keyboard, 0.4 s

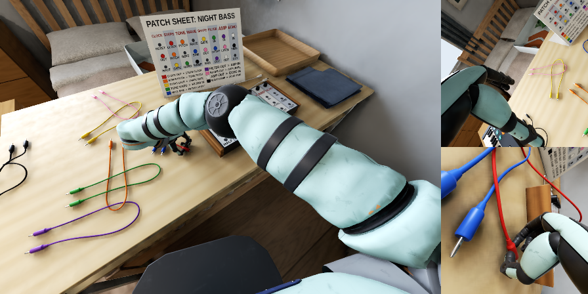R -100 508 329, 45 87 -21, 42 0 91, 3, tips 15 28 91, 15 49 92, 5 36 62. L -414 60 166, 0 100 0, 24 0 -97, 81, tips 13 10 103, 18 -89 104, 3 -90 105. Base. Head -14 46. Camera 1309, 4 83 56, 100 -5 0

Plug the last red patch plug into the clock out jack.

R> x3 thumb 2 13 -8 index 3 -13 -9 middle 0 -1 -4
